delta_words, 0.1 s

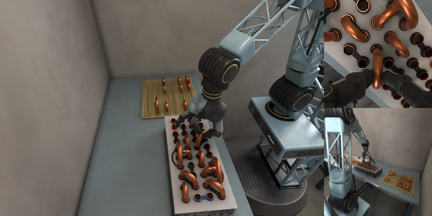R 127 540 470, -5 100 4, -75 -7 66, 8, tips 0 -17 175, 30 95 176, 0 14 177, -30 96 176. Base. Camera 694, -3 66 75, 100 5 0

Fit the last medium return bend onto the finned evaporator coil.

R right 1 down 5 near 1 close 8t500524488i500500500m500464480r500498500 B500500500
